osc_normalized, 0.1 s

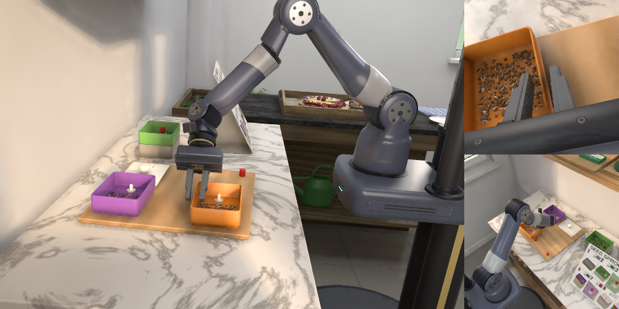R 548 247 53, -1 73 -68, 100 1 -1, 22. Base. Camera 441 1132 466, 3 -95 -33, -100 -5 7

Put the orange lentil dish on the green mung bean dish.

[0.000, 0.000, 0.000, 0.000, 0.000, 0.000, 1.00, 0.000, 0.000, 0.000]
